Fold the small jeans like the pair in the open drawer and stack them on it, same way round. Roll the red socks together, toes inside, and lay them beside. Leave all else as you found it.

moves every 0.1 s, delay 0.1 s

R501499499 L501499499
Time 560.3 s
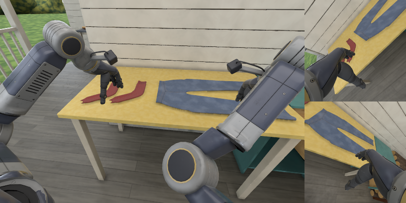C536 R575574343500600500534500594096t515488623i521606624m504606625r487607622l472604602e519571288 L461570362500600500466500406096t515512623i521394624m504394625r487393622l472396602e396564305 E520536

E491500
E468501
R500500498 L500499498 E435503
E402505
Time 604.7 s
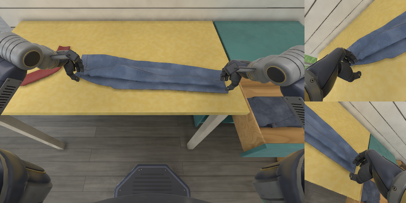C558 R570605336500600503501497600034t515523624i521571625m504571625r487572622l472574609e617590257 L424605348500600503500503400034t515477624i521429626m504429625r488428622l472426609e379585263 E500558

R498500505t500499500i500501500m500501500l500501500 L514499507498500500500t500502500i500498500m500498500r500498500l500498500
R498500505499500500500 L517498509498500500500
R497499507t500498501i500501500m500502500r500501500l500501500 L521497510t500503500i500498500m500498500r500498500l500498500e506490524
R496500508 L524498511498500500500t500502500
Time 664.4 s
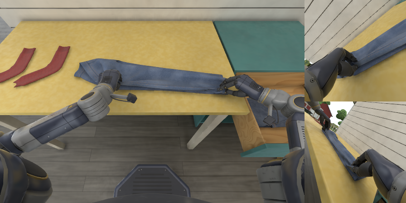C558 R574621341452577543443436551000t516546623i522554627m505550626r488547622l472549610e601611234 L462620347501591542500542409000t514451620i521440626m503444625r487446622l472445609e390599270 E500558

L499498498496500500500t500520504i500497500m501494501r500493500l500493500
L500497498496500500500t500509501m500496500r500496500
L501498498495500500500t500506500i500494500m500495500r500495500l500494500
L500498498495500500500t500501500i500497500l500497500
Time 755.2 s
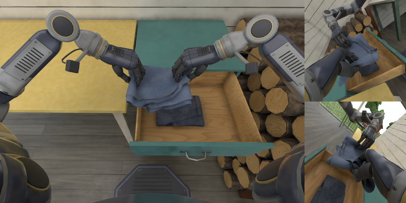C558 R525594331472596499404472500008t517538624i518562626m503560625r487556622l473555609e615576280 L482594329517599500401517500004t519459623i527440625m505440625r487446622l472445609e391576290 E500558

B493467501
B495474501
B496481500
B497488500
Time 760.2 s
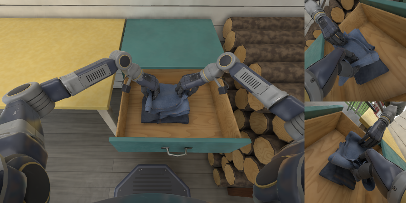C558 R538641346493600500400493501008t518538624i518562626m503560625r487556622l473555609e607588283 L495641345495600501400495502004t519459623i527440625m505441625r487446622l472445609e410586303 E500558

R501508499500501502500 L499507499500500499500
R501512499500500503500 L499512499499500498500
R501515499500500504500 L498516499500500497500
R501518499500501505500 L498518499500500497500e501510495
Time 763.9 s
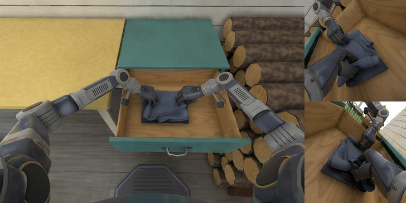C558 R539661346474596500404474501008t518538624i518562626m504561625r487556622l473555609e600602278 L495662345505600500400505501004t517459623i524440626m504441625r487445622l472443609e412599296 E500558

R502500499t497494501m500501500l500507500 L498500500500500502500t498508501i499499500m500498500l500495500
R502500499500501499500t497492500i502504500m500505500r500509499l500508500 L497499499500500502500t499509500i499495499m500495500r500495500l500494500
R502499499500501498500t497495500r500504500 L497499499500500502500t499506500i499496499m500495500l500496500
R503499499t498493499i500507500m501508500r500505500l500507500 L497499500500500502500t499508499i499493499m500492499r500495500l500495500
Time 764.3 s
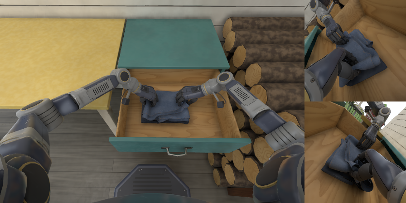C558 R539661346475597500403475502020t516529625i521564625m504564625r488564621l473564609e600602278 L494662345502600500400502501018t515471625i521437626m504437625r487437622l472435609e412598297 E500558

R503499499500500499500 L497499500500500502500t500504500i500493500m500493500r500496500l500496500
R503498500t499492499i500508499m501508500r500505500l500506500 L497499499500500502500i500492500m500492500r500495500l500495500
R503498499500500499500t500495500i500507500m500507500r500505500l500505500 L497498499501500502500t501502500i500491500m500491500r500494500l500494500
R503498499500500498500t501497500i500508499m500507499r500506500l500505500 L497498499501500502500
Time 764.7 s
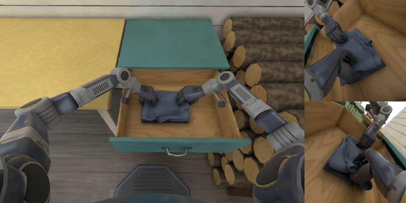C558 R541661346477597500403477502038t514520624i521572625m505573625r488570621l472573609e601601278 L492661345498600500400498501035t514478624i520428625m504428625r487431622l473429609e412597297 E500558

R503498499t501497500i500505500m499505500r500507500l500506500 L496499499500500502500t500504500i500493500m500493500r500495500l500494500
R504498499t501498500i500501500m499502500 L496499499t500503500i501499500m500499500l500496500
R504498499501500499500t501497501i500500501l500504500 L496498500500500502500t500503500m500501501r500497500l500497500
R505496499501500498500 L495496500500500502500i501502501
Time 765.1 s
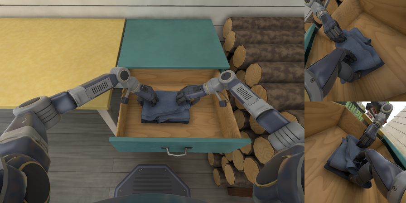C558 R543660346479598500402479502047t515517624i521578625m504579625r488578621l472579609e602601277 L491661345496600500400496501044t515481624i521422625m504422625r487425622l473422609e411596298 E500558

R506493499500500498500t500499500i500501500r500502500l500502500 L494494499500500502500t500502500r500498500l500499500
R507490499500500498500 L493491499500500502500l500499500
R507487499500500498500t500499500m500501501 L493488499500500502500t500502500i499500500l500498500
R506484499500500498500t500499500m500501500 L495485499i500499500r500499500l500499500
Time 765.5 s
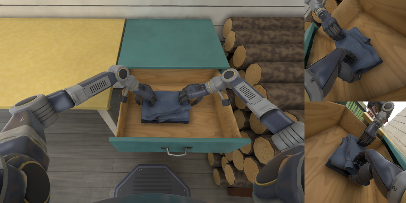C558 R545658346481598501402481502049t515515624i521579625m504578625r488579621l472581610e603599277 L488659345493600500400493501045t515483624i521423626m504423626r487423622l473421609e410594298 E500558

R504482499500501498500e507489501 L497482499500499500500m500499500l500499500
R502478498500502499500e508488501 L498478498500498499500
R501475498500502499500e508489499 L499474498500498498500r500499500e492489502
R500472498500502499500e508489500 L500471498500497498500e492487502
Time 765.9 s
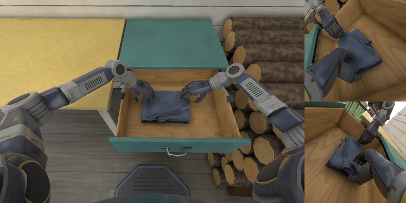C558 R548650346484599501401484503050t515514624i521579625m504579625r488580621l472581610e607595276 L487651345493600500400493500047t515484624i521422626m504422626r487422622l473420609e407591298 E500558

R500469497500503499500e508487500 L500468498500497498500t500501500i500499500l500499500
R500468497500503499500e508487499 L499467498500498498500
R501468497500503499500e508486500 L498467498500497498500
R502468496499505499500 L496467497500494497500
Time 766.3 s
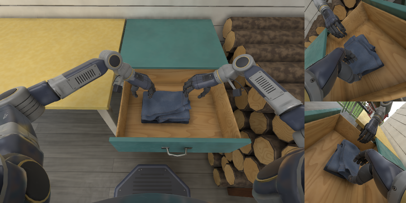C558 R548637345486599502401486507050t515514624i521579625m504579625r488580621l472581610e611590275 L487638345496600500400496496048t515484624i521422626m504422626r487422622l473419609e403585298 E500558

R503468495499508499500 L494467496501492496500
R505467494500509499500 L489467495501491496500
R507466493500509499500e511483491 L484467494500491495500e482491487
R508466492500509499500e511480491 L480466494500491495500
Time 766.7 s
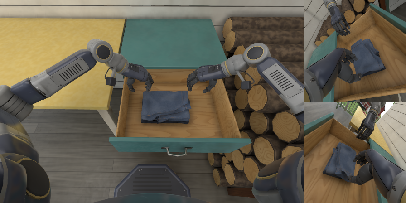C558 R550623343488599502402487518050t515514624i521579625m504579625r488580621l472581610e615584272 L484623344501600501401501485048t515485624i521422626m504422626r487421622l473419609e397582295 E500558

R509465492500509499500 L477465494501491496500
R511464492499509499500 L475465493501491496500
R511467492499508499500 L476467493501492496500
R506480494500505499500 L485480496500495497500
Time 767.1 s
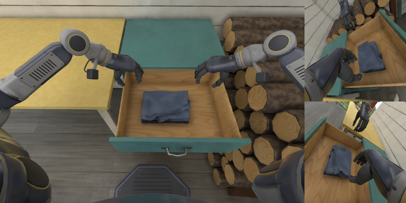C558 R554608340490599503406489531050t515514624i521579625m504579625r488580621l472581610e620576267 L475608341508600503405508471048t515485624i521422626m504422626r487421622l473419609e388578287 E500558

R501493497 L495494498
hold
L500500500
hold
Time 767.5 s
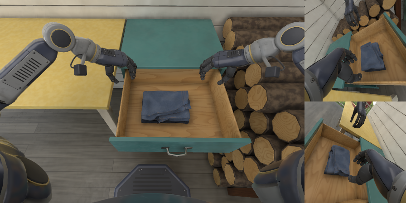C558 R556603339491600504407490535050t515514624i521579625m504579625r488580621l472581610e621573265 L471603340510599503406511467048t515485624i521422626m504422626r487421622l473419609e386577284 E500558

B500502500
B501505500
B501510500
B501514500
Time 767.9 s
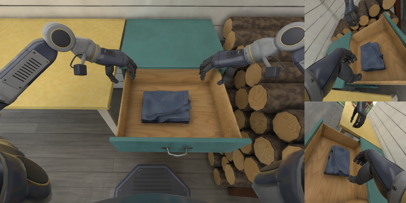C558 R556603339491599504407490535050t515514624i521579625m504579625r488580621l472581610e621573265 L471603340510599503406510467048t515485624i521422626m504422626r487421622l473419609e385577284 E500558

B502517500
B503521500
B503525499
B503528499
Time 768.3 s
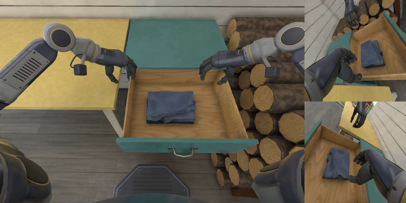C558 R556603339491599504407490535050t515514624i521579625m504579625r488580621l472581610e621573265 L471603340510599503406510467048t515485624i521422626m504422626r487421622l473419609e385577284 E500558

R499499499 B503532500
B504536500
B504539500
B505542500
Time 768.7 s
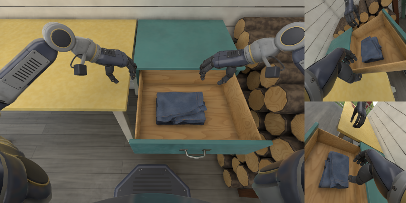C558 R556603339491599504407490535050t515514624i521579625m504579625r488580621l472581610e621573265 L471603340510599503406510467048t515485624i521422626m504422626r487421622l473419609e385577284 E500558

B505545499
B505549499
B505552499
B506554500
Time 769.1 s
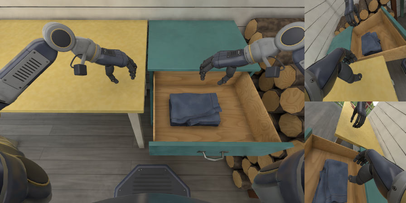C558 R556603339491599504407490535050t515514624i521579625m504579625r488580621l472581610e621573265 L471603340510599503406510467048t515485624i521422626m504422626r487421622l473419609e385577284 E500558

B507556500
B507559499
B507562499
B507564499
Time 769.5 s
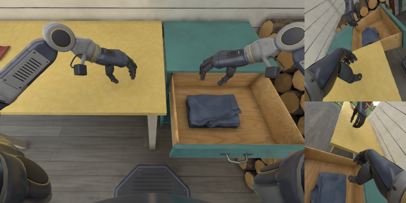C558 R556603339491599504407490535050t515514624i521579625m504579625r488580621l472581610e621573265 L471603340510599503406510467048t515485624i521422626m504422626r487421622l473419609e385577284 E500558

B507566500
B507567500
B507569499
B508570499
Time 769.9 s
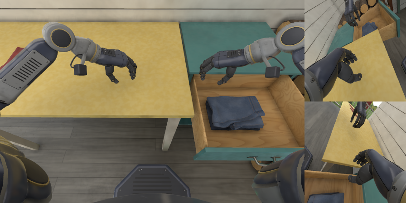C558 R556603339491599504407490535050t515514624i521579625m504579625r488580621l472581610e621573265 L471603340510599503406511467048t515485624i521422626m504422626r487421622l473419609e386577284 E500558

B508572499
B508573499
B508574499
B508574500
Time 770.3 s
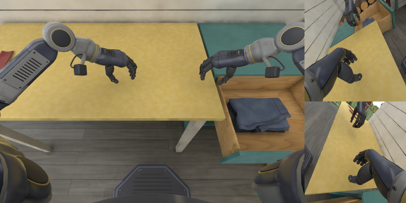C558 R556603339491599504407490535050t515514624i521579625m504579625r488580621l472581610e621573265 L471603340510599503406510467048t515485624i521422626m504422626r487421622l473419609e385577284 E500558

B508574499
B508574499
B508575499
B508575499
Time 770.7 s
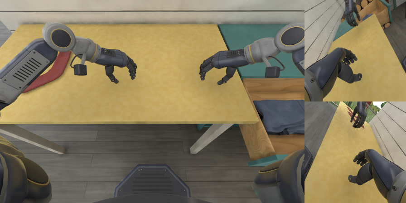C558 R556603339491600504407490535050t515514624i521579625m504579625r488580621l472581610e621573265 L471603340510599503406511467048t515485624i521422626m504422626r487421622l473419609e386577284 E500558

B508574499
B508573500
B508572500
B508571499
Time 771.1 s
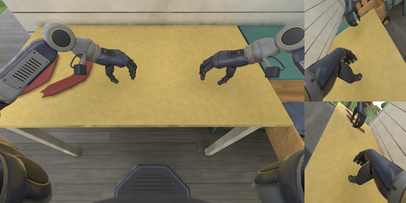C558 R556603339491600504407490535050t515514624i521579625m504579625r488580621l472581610e621573265 L471603340510599503406511467048t515485624i521422626m504422626r487421622l473419609e386577284 E500558

B508570499
B508569499
B508568499
B507566499
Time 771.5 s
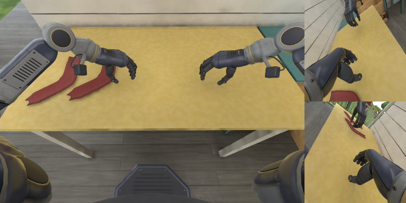C558 R556603339491600504407490535050t515514624i521579625m504579625r488580621l472581610e621573265 L471603340510599503406511467048t515485624i521422626m504422626r487421622l473419609e386577284 E500558

B507563500
B507561500
B506559499
B506557499
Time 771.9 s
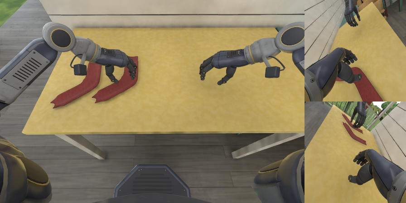C558 R556603339491600504407490535050t515514624i521579625m504579625r488580621l472581610e622573265 L471603340510599503406511467048t515485624i521422626m504422626r487421622l473419609e386577284 E500558

B506554500
B506551500
B505548499
B505545499
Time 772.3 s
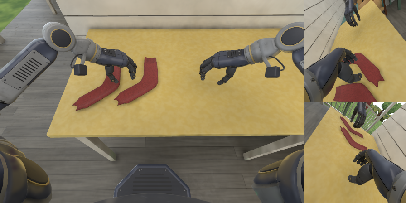C558 R556603339491600504407490535050t515514624i521579625m504579625r488580621l472581610e619573265 L471603340510599503406511467048t515485624i521422626m504422626r487421622l473419609e383577284 E500558

B505541500
B504538500
B503535499
B503532499
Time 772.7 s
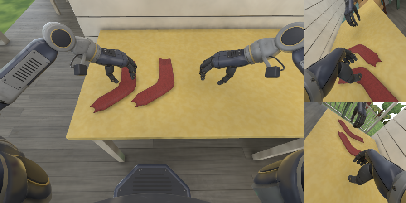C558 R556603339491600504407490535050t515514624i521579625m504579625r488580621l472581610e620573265 L471603340510599503406511467048t515485624i521422626m504422626r487421622l473419609e384577284 E500558

B503528500
B503524500
B503520500
B502517500
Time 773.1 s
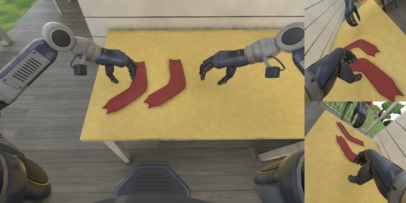C558 R556603339491600504407490535050t515514624i521579625m504579625r488580621l472581610e622573265 L471603340510599503406511467048t515485624i521422626m504422626r487421622l473419609e386577284 E500558

B501513500
B501509500
B501505500
hold
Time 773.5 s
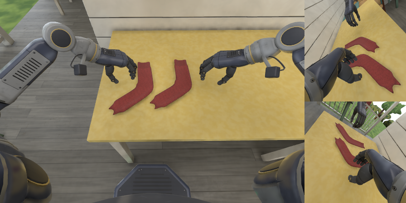C558 R556602339491600504407490535050t515514624i521579625m504579625r488580621l472581610e622573265 L471603340510599503406511467048t515485624i521422626m504422626r487421622l473419609e386577284 E500558

hold
hold
hold
hold
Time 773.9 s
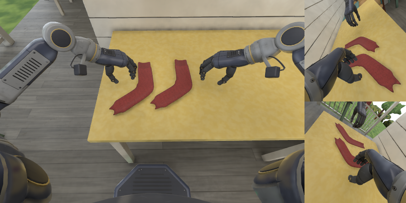C558 R556603339491599504407490535050t515514624i521579625m504579625r488580621l472581610e621573265 L471603340510599503406511467048t515485624i521422626m504422626r487421622l473419609e385577284 E500558

R498499502500502500500 L502500498
R497499506500504500500t500501500r500499500 L506500496500499500500t500499500i500501500l500501500
R495500509500506499500m500499500 L509500494500498500500
R493500512500508499500m501500500l500499500 L511500492500497501500m500501500r500501500
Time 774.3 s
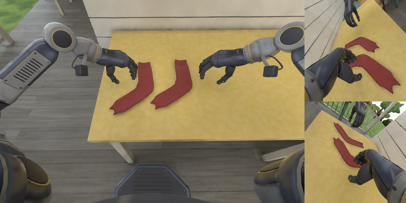C558 R555602340491599504408490538050t515514624i521579625m504579625r488580621l472581610e621573266 L472603340510599503406511467048t515485624i521422626m504422626r487421622l473419609e386577284 E500558

R491500516500510500500t500506499i499497500m500499500 L514500491500496501500
R490500519499512500500t500502500i500498500m500498500r500499500l500498500 L516501490500496500500i500501500l500501500
R489501522499514499500t500508499i500496500e495489518 L519502489500495500500t501495500i500504500m500501500r500501500
R488502524500516499500t500499500i500499500m500498500r500498500l500498500e495485518 L521503488499494501500t501500500i500501500r500502500l500502500
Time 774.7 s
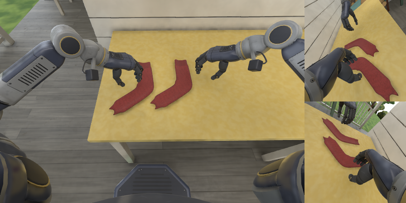C558 R552603348492600504415491551045t515518624i521577625m504578625r488579621l472580610e620571271 L478603336509600503408510462046t515484624i521423626m504423626r487422622l473420609e387576286 E500558

R487502525500516499500t500505500i500497500e493487520 L521503488499494501500t500494499i500503499m500503499
R487503524499516499500t500498500i500501500m500501500r500498500 L520504489500495501500t499500500i500501500m500501500l500502500
R488503524499517499500t500503500i500498500m500499500l500499500 L519505490500495501500t499500500m500501500r500501500e509494513
R488504524500517499500t500498500i500499500m500498500r500498500l500498500 L518505491500494501500t500501500r500501500e509494513
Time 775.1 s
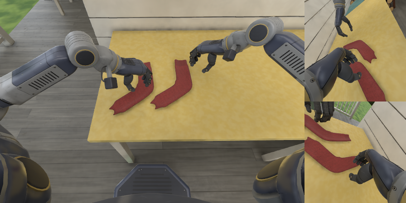C558 R546604359495600504429494570040t515521624i521575625m504577625r488577621l472578610e617565280 L488605332507600503412508454039t515480624i521426625m504425625r487424622l473422609e390574291 E500558

R488504523500517499500t500504500i500498500m500499500 L518505491500494501500m500501500r500501500l500501500e512497514
R488504522500517499500t500499500m500498500r500498500l500498500 L517506492500494501500t500501500i500501500r500502500e512501513
R489505522500516499500t500505500i500497500m500499500 L516507493500495501500t501495500i500504499m500501500l500501500e514500513
R489506522500516499500t500499500i500499500m500498500 L516507493499495501500t500498501i500501500m500502500l500501500
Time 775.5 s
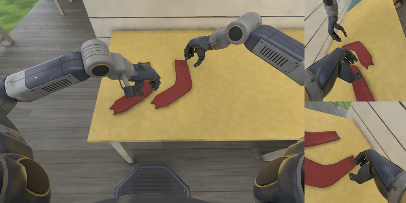C558 R541606369497600503450496586037t515522624i521573625m504575625r488575621l472576609e611560289 L495607328505600503416506446040t515481624i521426626m504425625r487425622l473423609e395573297 E500558

R488509523500516499500t500504500i500498500m500499500r500499500 L516509494499496501500t501493499i500504499l500501500
R487512524499515499500t500498500i500501500m500501500l500499500 L515511495500497500500t500501500i500499500m500501500r500501500l500501500
R489516522499514500500m500499500 L513513496500497500500l500501500
R491517518500513500500i500501500e480502517 L510513496500497501500
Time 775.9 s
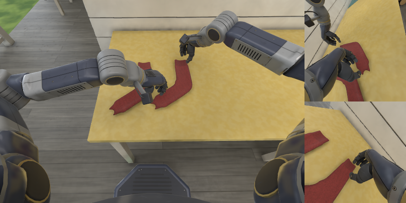C558 R536611380499600502471498596034t515524624i521572625m504574625r488574621l472576609e602559299 L502612326504600502420504441033t515476624i521429625m504427625r487427622l473424609e402574302 E500558

R495516510500509500500e486503511 L506514497500498501500e506506503
R498513503500505499500 L502513498500499500500e502505499
R500512499 L500511498
R500510498 L500510499
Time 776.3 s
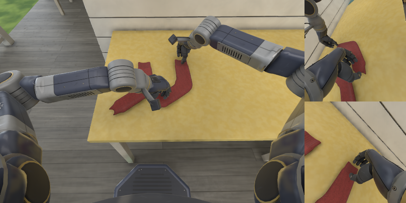C558 R534618385500600501485499599036t515522624i521573625m504573625r488573621l472575609e596561304 L505618325503600502422503438037t515479624i521428625m504427625r487427622l473425609e405577304 E500558

R500507499 L500508499
R500506499 L500506500
R499505499 L500504499
R499503499 L500503499
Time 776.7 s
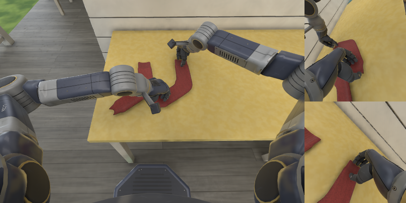C558 R534622385500600502486499599036t515522624i521573625m504573625r488573621l472575609e596563304 L506622325503600502422504438037t515479624i521428625m504427625r487427622l473425609e405579303 E500558

hold
hold
L499500499
hold
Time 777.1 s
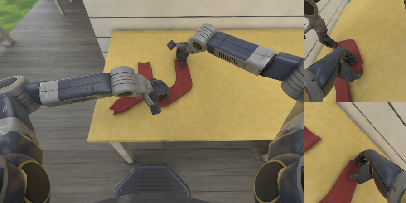C558 R534623385500600502485498599036t515522624i521573625m504573625r488573621l472575609e595564304 L506623325503600502422504438037t515479624i521428625m504427625r487427622l473425609e405580303 E500558

hold
R500500499 L500500499
R500502499
R500503499 L500501499
R500502499
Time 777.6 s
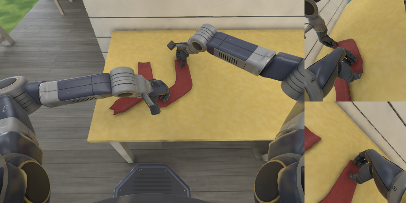C558 R534623385500600502485498599036t515522624i521573625m504573625r488573621l472575609e595564304 L505623325503600502422504438037t515479624i521428625m504427625r487427622l473425609e405580302 E500558

R500502499
R500502499 L500501499
R500502499
Rm500500501
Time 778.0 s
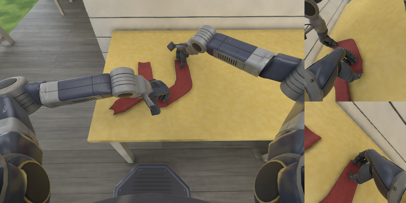C558 R534624386500600502485498599036t515522624i521573625m504573625r488573621l472575609e595565304 L505623325503600502422504438037t515479624i521428625m504427625r487427622l473425609e405580302 E500558

Rr500497500l500497500 L500500500
Rt500506500i500497500m500499500r500495500l500495500 L500501500
Rt501511498i500494499m500498499r500495500
Rt501512498m500497499l501497500 L500501499
Rt500506499r500497500l501497500
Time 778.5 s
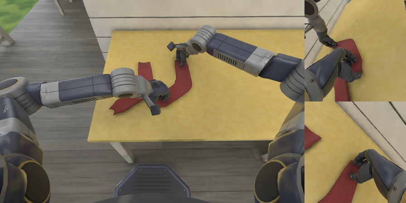C558 R534624386500600502485498599030t515526624i521570625m504572625r488569621l472571609e595565305 L506624326503600502422504438037t515479624i521427625m504427625r487427622l473425609e405580302 E500558

R500502498t500500501
Rt499497501i500500501m500499501r500497500l500498500
Rt499496501i500501501l500498500
R500502499500500500500 Lr500499500l500499500
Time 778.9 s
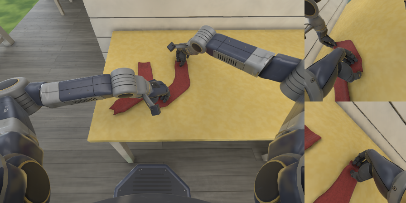C558 R534624386500600502485498599021t516532623i521567624m504569624r488566621l473568610e595565304 L506624325503600502422504438037t515479624i521427625m504427625r487427622l473425609e405581302 E500558

Rt500496501r500501500l500500499 Lm500499500
R500502498m500501500r500502500l500502500 L500501499i500499500m500499500r500502500l500502500
Rt500503500i500498500m500499500r500499500l500499500 L501501500t501493500i500503500m500502500r500506500l500506500
R501502497t501512497i500493499m500496499 Lt501484497i499508499m500505499
R501502496t503526491i499486496m500492498 L502501501t503471492i499515497m500508498
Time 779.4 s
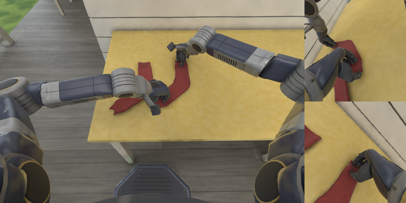C558 R534624386500600502485498599018t516533623i521565625m504567625r488564621l473566609e596565304 L506624326503600502422503438028t515473624i521430625m504429625r487431622l473429609e405580303 E500558

Rt504536482i499480492m500489496r500498500l500498500 L502501501t505461482i499522493m500513496r500503500l500504500
R500502497i499483494m500490497r500497500l500497500 L502500501t504471486i500518494m500511497r500504500l500505500
R500502497t503523487r500496500l500497500 Lt502485493i500513496m500508499r500506500l500506500
R501502496t504523487i500482493m501494499l500497500 L501500500t501490496i500513496r500505500l500505500
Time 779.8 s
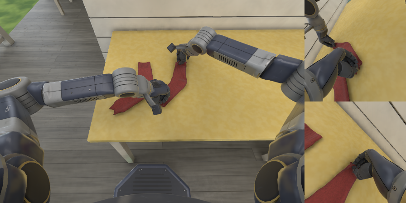C558 R534624385500600502485498599000t516548618i520560624m504558622r488561621l473563609e596565304 L507624326503600502422504438000t517450617i521438624m504442622r487436622l473435609e406581303 E500558

Rt504523487i500480492m501494498r500496500l500496500 L502501501t500494498i499513497r500505500l500505500
R501503497t504523486i500478491m501493498 L502501501t500497500i499511497m500501501r500505500l500504500
R500503496t503524486m500493498r500497500l500497500 L501502501t500498500i499510497r500504500l500504500
R500504496m500493497l500498500 L501502501t500499501r500503500l500503500
